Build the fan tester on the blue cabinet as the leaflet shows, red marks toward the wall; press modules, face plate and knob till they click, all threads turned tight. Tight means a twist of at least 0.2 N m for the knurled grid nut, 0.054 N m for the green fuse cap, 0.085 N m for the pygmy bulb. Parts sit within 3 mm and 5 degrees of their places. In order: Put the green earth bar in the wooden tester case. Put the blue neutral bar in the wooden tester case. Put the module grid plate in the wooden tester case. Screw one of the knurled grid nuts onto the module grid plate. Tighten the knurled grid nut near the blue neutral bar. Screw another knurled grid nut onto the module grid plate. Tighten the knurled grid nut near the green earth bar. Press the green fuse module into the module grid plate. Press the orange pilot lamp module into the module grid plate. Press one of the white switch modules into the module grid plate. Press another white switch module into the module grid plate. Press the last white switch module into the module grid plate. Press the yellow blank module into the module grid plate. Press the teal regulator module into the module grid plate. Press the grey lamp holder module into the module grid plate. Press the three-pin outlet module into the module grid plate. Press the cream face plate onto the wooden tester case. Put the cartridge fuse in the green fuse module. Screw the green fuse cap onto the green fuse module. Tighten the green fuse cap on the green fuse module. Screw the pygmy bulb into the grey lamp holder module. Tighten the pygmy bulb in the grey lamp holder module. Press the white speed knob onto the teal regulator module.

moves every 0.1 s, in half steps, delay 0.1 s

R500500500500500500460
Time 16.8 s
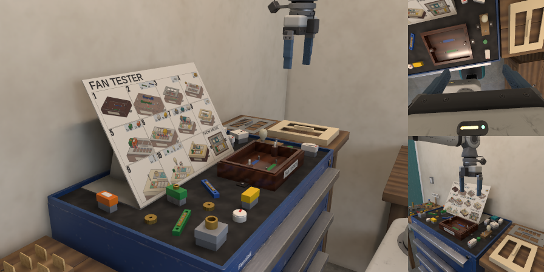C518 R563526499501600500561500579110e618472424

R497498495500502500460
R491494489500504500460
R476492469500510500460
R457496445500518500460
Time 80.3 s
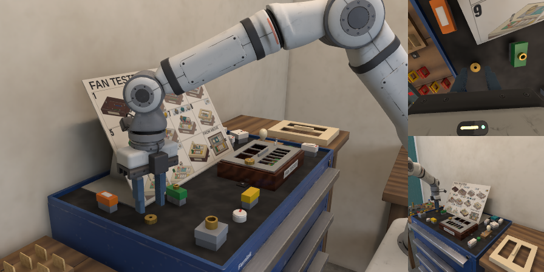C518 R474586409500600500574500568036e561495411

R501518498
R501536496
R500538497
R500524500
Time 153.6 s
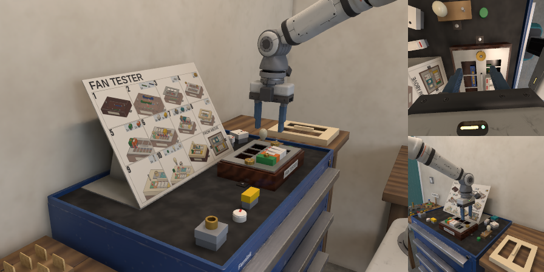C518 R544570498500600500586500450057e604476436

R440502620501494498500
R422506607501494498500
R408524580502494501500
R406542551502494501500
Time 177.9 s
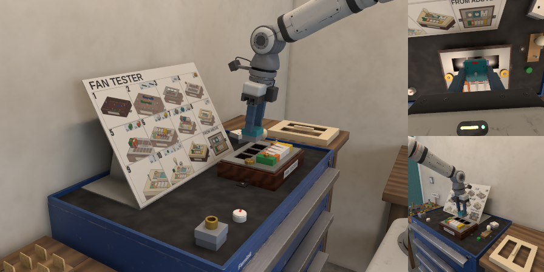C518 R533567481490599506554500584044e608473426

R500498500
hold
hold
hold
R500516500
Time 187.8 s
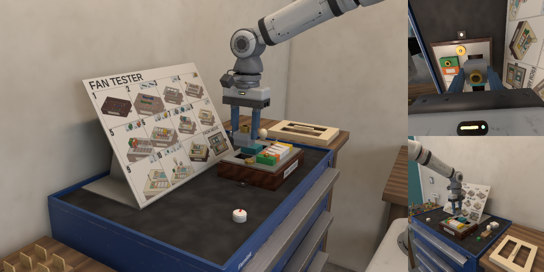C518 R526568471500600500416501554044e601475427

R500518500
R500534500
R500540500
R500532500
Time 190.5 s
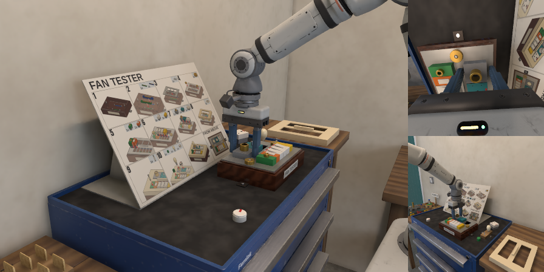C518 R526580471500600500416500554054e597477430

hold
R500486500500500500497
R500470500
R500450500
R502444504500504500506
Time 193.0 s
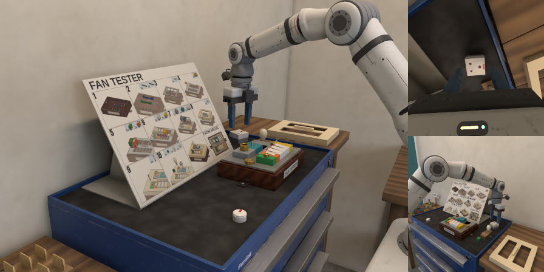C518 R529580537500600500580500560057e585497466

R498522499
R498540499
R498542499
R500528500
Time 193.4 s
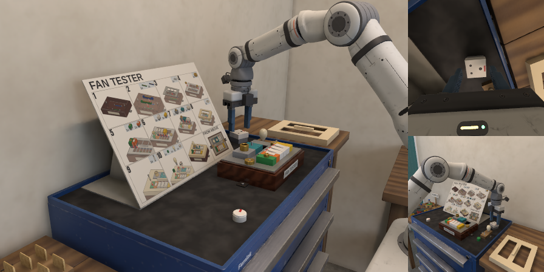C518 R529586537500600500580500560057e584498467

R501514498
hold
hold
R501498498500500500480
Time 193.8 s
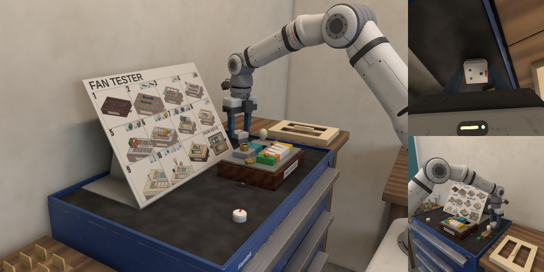C518 R529588536500600500580500560057e583499467

hold
R500500500
hold
hold
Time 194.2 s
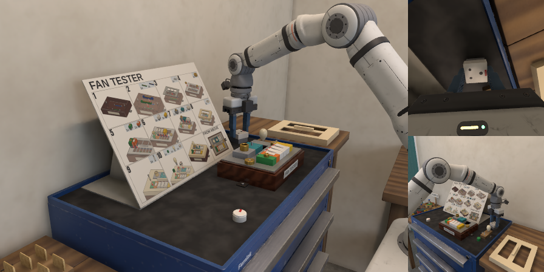C518 R529588536500600500580500560044e583499467

hold
R500500500500500500491
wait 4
R500490500
R501476498
R501446493500494500500
R503422484500482500500
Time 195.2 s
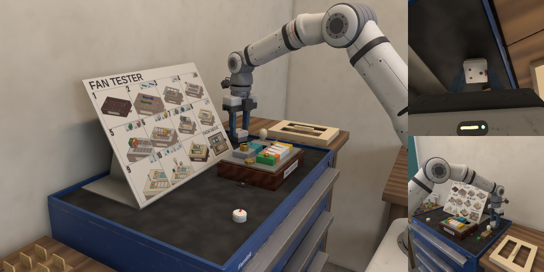C518 R529585536500600500580500560044e584497466

R507416467500458500500
R513430448500438500500
R515456434500422500500
R514480428500414500500
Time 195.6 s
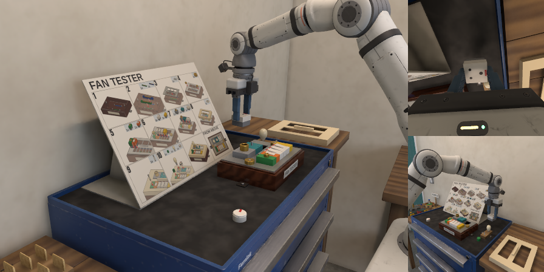C518 R531570528500600500555500583044e589489457

R514496428498412499500
R517500428498412499500
R515500426500410500500
R517498425500410500500
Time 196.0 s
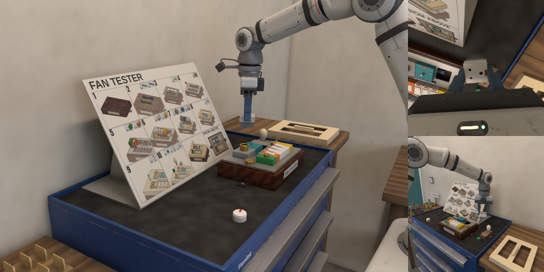C518 R534569513500600500494500600044e595482446

R515498426500412500500
R516498429498414499500
R516500435498420499500
R514500444500430500500
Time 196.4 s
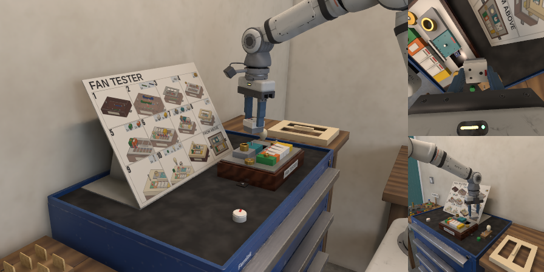C518 R537568498501600500436501577044e601477436

R510500461499452502500
R504498480500474500500
R501500493500490500500
hold
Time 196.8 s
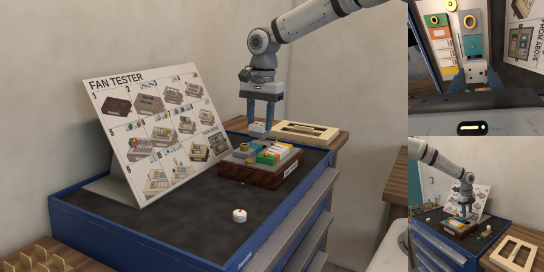C518 R539568491501600500416500554044e603476433

hold
hold
R502516501
R503532503
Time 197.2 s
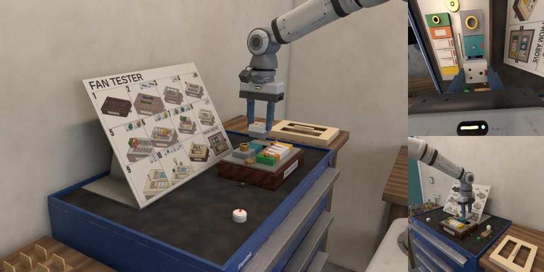C518 R539569491500600500416500554044e603476433

R503538503
R502530501
R501524498
R500518500
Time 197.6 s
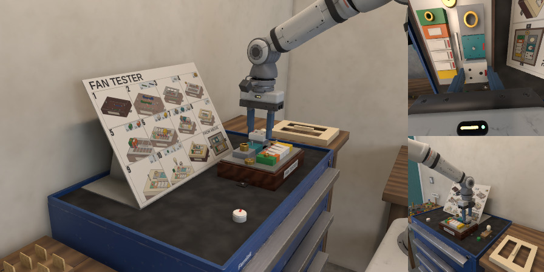C518 R539576491500600500416500554044e601476435

R500516500
R500516500
R500516500
R500516500
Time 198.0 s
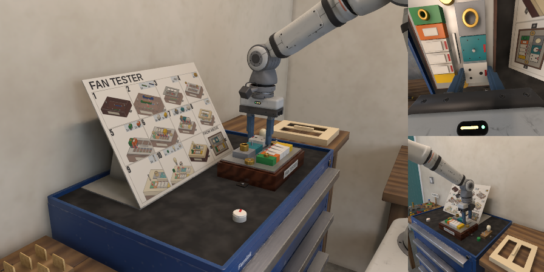C518 R539579491500600500416500554044e600477436

R500518500
R500520500
R500522500498500499500
R500518500
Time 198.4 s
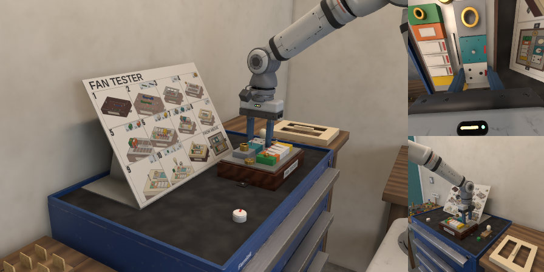C518 R539581491500600500416500554044e600477436

R500512500
R500506500
R500504500
hold
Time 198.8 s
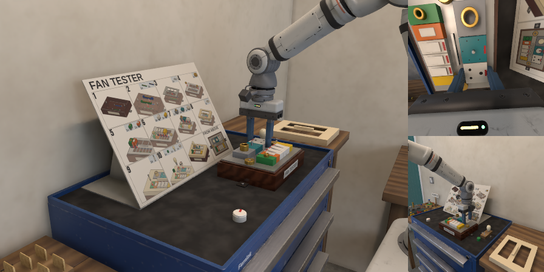C518 R539581491500600500416500554044e600477436

hold
R500504500500500500510
hold
R500500500
R500496500
R500492500
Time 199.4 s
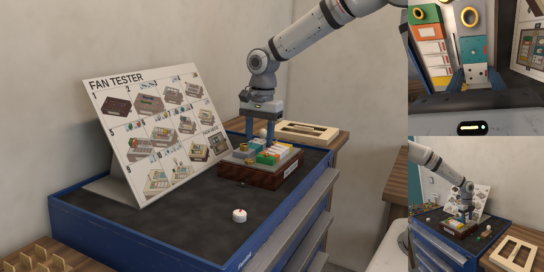C518 R539581491500600500416500554054e600477436

R500494500
hold
hold
hold
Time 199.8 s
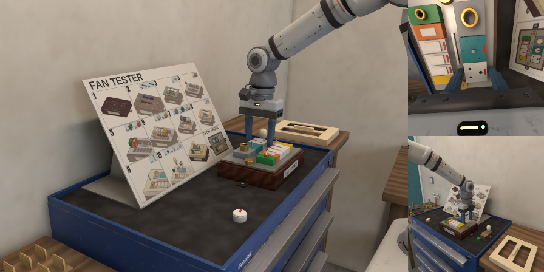C518 R539580491500600500416500554054e600477436

R500486500500500500497
R502474501500502500468
R508468509500506500500
R516470521500514500500
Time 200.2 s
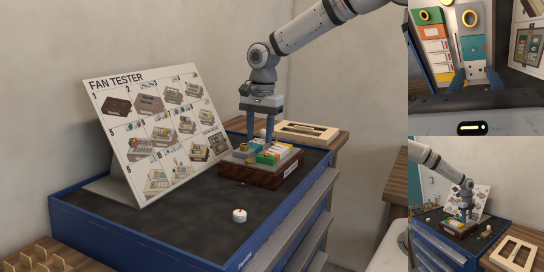C518 R539576491500600500417500555036e602476435

R535482548500532500500
R555494574498550499500
R569500595498564499500
R575500603500570500500
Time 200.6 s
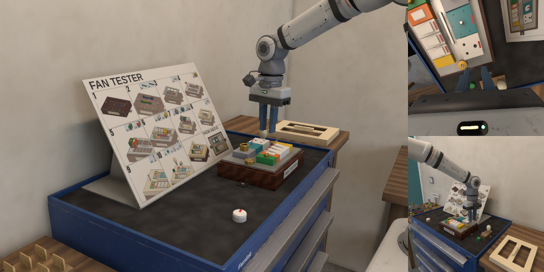C518 R550573505500600499439501579022e604477440

R578500606500572500500
R579500607501572498500
R579502607501572498500
R578502606501572498500
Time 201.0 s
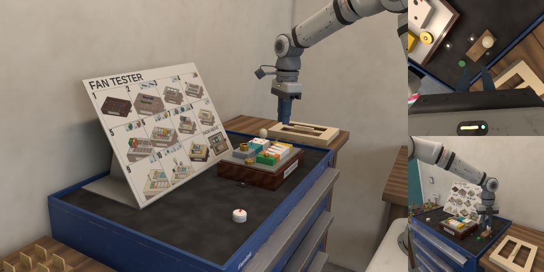C518 R566573528500600499487501599022e606481451

R578500606501572498500
R576504605501570498500
R571520595500564500500
R563534583500556500500
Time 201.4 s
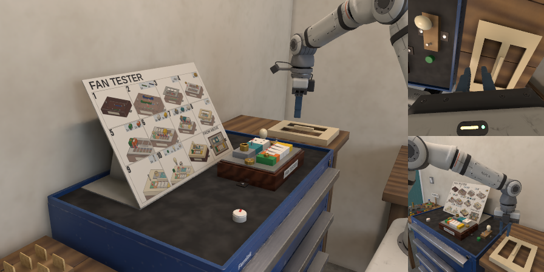C518 R582575549500600499536501593022e609487465

R543538558501538498500
R521530531501520498500
R508516509503508500500
hold
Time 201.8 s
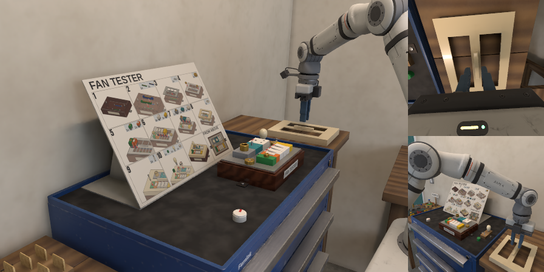C518 R588581557500600499553501585022e611492472

hold
hold
hold
hold
R498516499
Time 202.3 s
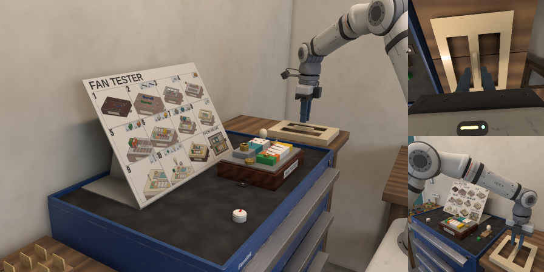C518 R588581557500600500553500585022e611492472

R497530500
R499532502
R500522500
R501512498
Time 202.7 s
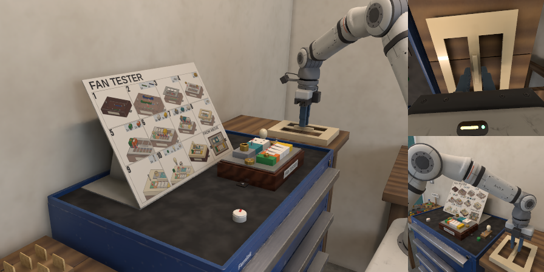C518 R588586557500600500553500585022e610493473

hold
hold
R500500500500500500484
hold
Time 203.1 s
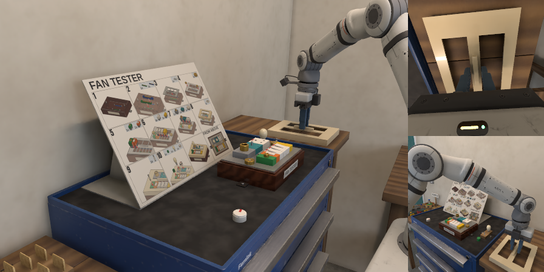C518 R588588557500600500553500585022e610493474

hold
hold
hold
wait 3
R500488500
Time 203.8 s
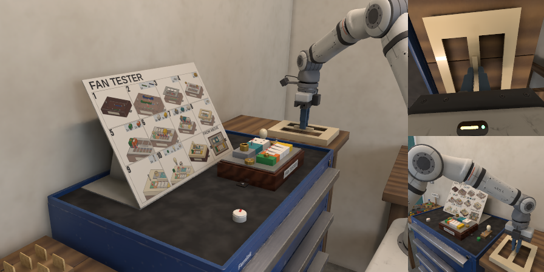C518 R588588557500600500553500585009e610493474

R498474499
R497444492500496500500
R488420480500490500500
R472408453500474500500
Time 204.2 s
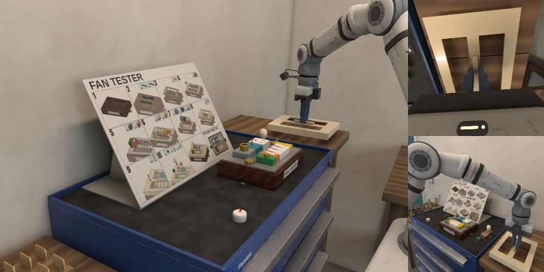C518 R587577555500600500550500586009e611490470

R456416423498458499500
R443440401498448499500
R436466393500442500500
R434488389499440502500
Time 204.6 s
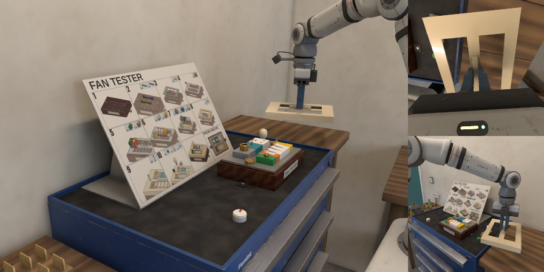C518 R576564537501600500517500598009e610481453

R433496388499438502500
R433500388497438500500
R433500388497438500500
R433500388499440502500
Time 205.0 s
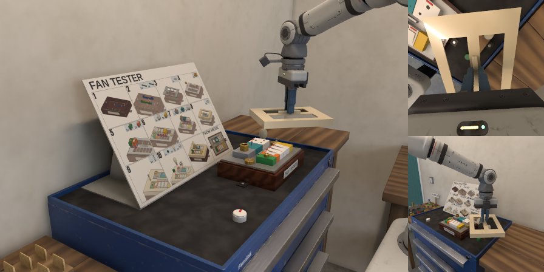C518 R561564513501600499473501596009e609476439

R434500386499440502500
R434500386499440502500
R433500390499440502500
R440500398499444502500
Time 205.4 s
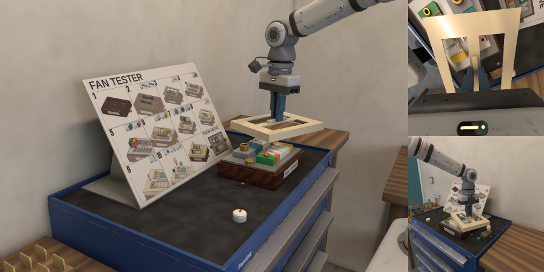C518 R548564490500600500434501576009e610473428

R449500412500452500500
R464500440500468500500
R479500469497482500500
R492500488
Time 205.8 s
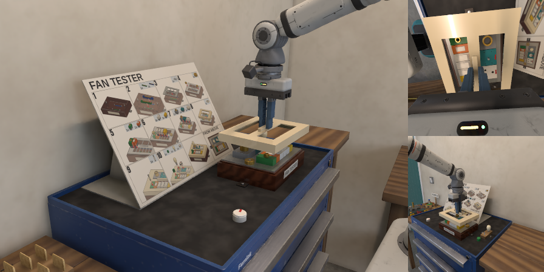C518 R540564476501600499417501556009e610473425

hold
hold
hold
R500516503500498500500
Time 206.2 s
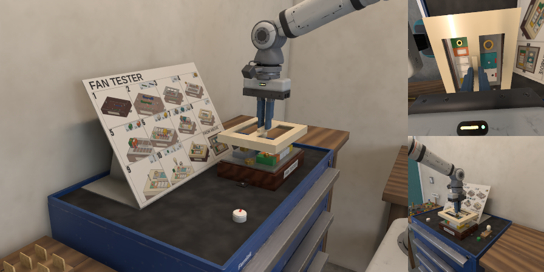C518 R540564476501600499417501556009e610473425

R500534500500496500500
R500542500500496500500
R500538500502496501500
R502530501
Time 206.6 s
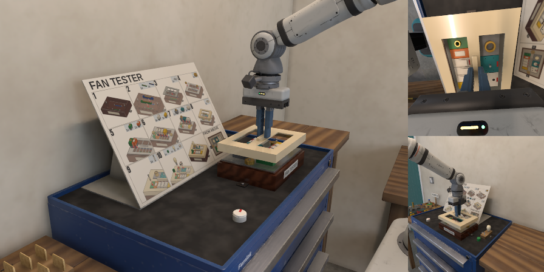C518 R539572476500600499416501554009e607474426

R500524500
R500514500
hold
hold
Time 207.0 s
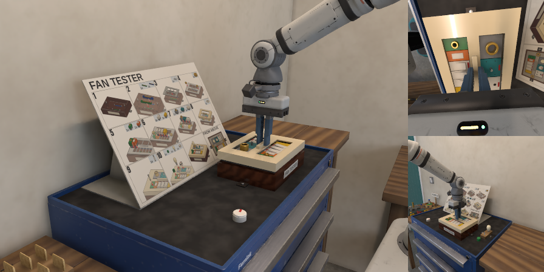C518 R539575476500600499415501553009e606474427

hold
R500500500
hold
R501508498
R501512498
R500510500
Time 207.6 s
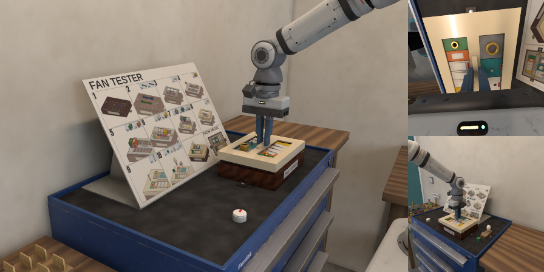C518 R540576476500600499415501553009e606474428

hold
hold
R500504500
R500508500
R500518500
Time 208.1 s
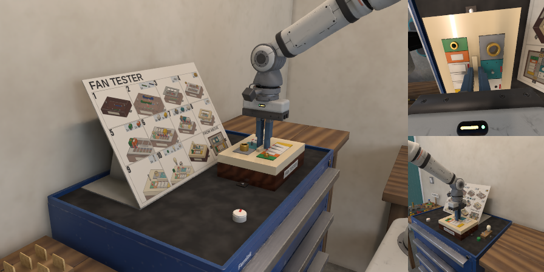C518 R540577476500600499415501553009e606474428

R500526500
R500528500
R500524500
R500516500
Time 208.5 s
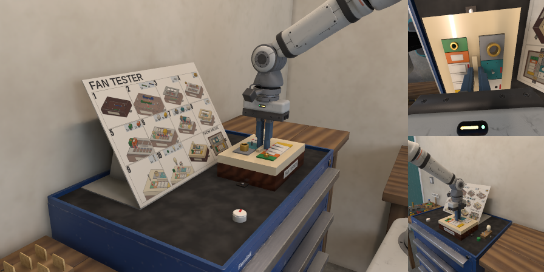C518 R540577476500600500415500553009e605474428

R500506500
R500504500
R500504500498500499500
hold
hold
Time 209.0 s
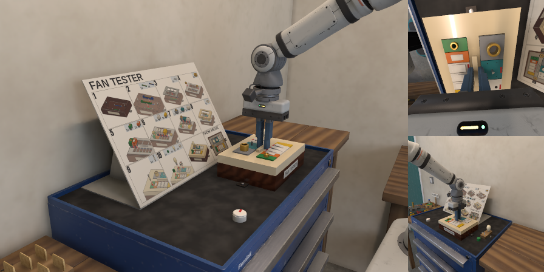C518 R540577476500600499415500553009e606474428

R500498500
R500496500498500499510
R500494500500500500507
R500494500500500500500
hold
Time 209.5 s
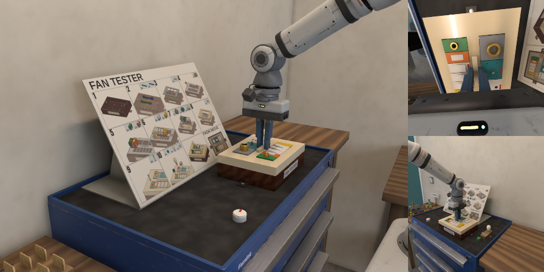C518 R540577476500600499415500553015e606474428

hold
hold
R502488501
R502476507
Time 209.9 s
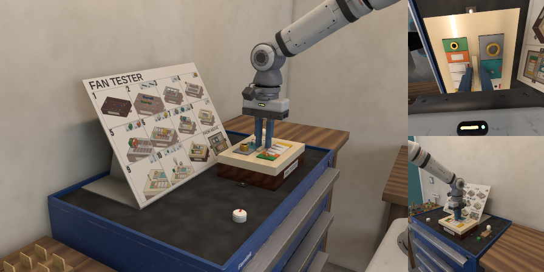C518 R540577476500600499415501553016e606474427

R511474528500500500503
R521482552
R534490584
R543498607
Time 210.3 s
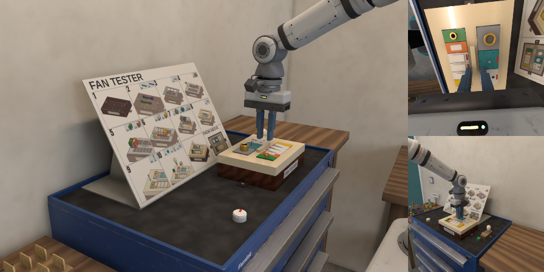C518 R543572484500600499415501553019e607474430

R546500621
R546506621
R544522611
R539538596
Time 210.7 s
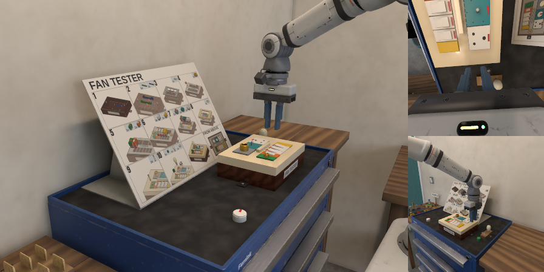C518 R552573508500600498416501553019e604478443

R525540566
R514532536
R505516512
hold
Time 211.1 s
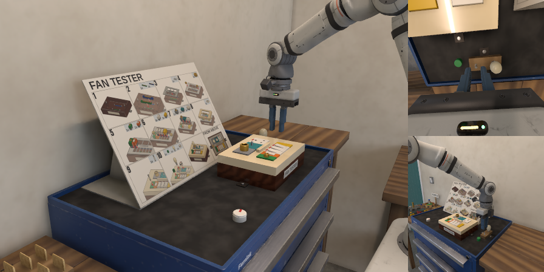C518 R557580520500600498415501553019e602481450

hold
hold
hold
R500516500
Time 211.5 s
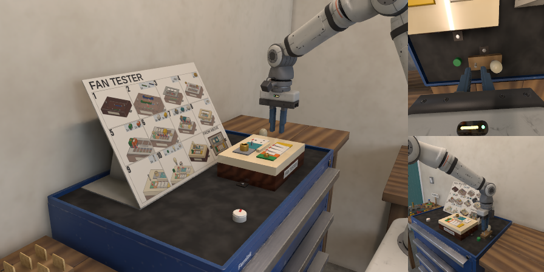C518 R557580520500600499415501553019e602481450

R498532499
R498534499
R501522498
R501510498
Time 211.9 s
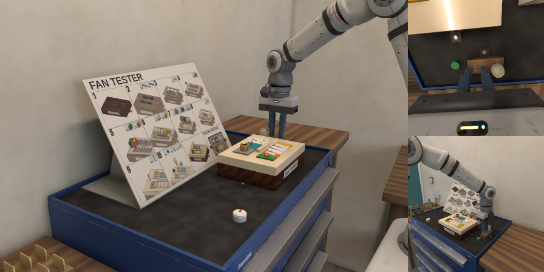C518 R557585520501600499415501553019e601482452

hold
hold
R500500500500500500488
hold
hold
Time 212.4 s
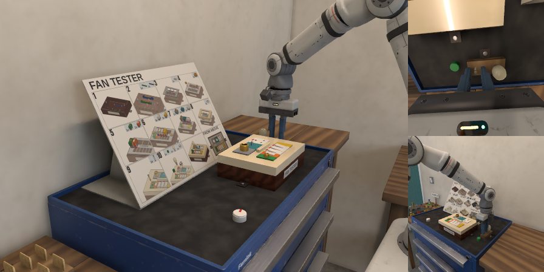C518 R557586520500600499415501553019e601482452

hold
hold
R500500500500500500497
hold
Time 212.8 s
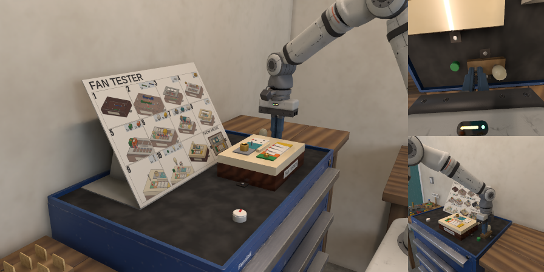C518 R557586520500600499415501553005e601482452

hold
R500500500500500500508
hold
hold
